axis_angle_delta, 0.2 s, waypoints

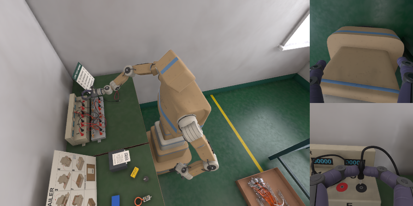R 727 -379 920, 100 0 -6, 0 -100 0, 4, tips 0 -11 129, 0 10 130. L 26 314 502, -13 -23 -96, 99 7 -15, 126, tips 0 75 146, 0 -74 147. Base. Camera 342 563 1890, -18 -58 -80, -96 27 2

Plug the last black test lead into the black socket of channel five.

right position: 0.0 0.0 0.1; rotation: 0.48 -0.80 -0.36 0.1; gripper: 0.0; thumb: 0.0 1.4 -1.0; index: 0.0 -2.2 -1.6
left position: 0.0 -0.1 0.0; rotation: -0.58 0.72 0.39 0.2
base: 0.0 0.0 -0.1
